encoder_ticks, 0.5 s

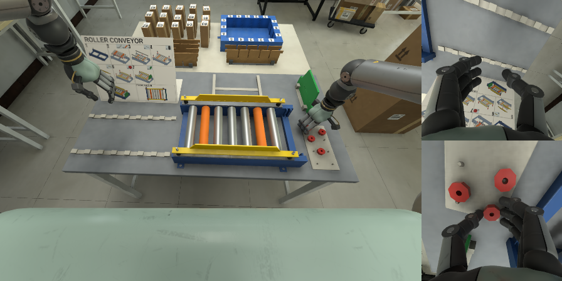R joints 91 50 -123 68 -59 12 1, 571 -467 26, 0 0 -100, -35 94 0, 29, tips 0 -24 145, 23 22 147, 0 23 147, -23 22 147. L joints 122 48 -133 87 -74 21 45, 568 402 230, 0 1 -100, -18 98 1, 38, tips 0 29 145, 23 -27 147, 0 -27 147, -23 -27 146. Torso joints 749. Base. Head 0 60. Camera 122 0 679, 50 0 -87, 0 -100 0
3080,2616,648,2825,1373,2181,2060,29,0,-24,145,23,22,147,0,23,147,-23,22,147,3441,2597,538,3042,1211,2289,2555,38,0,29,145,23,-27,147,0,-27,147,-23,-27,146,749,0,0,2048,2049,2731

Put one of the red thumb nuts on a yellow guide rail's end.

3084,2618,649,2830,1369,2179,2061,11,0,-16,143,23,17,146,0,18,146,-23,19,146,3441,2597,538,3042,1211,2289,2555,38,0,28,145,23,-27,147,0,-27,147,-23,-27,146,749,0,0,2048,2049,2731
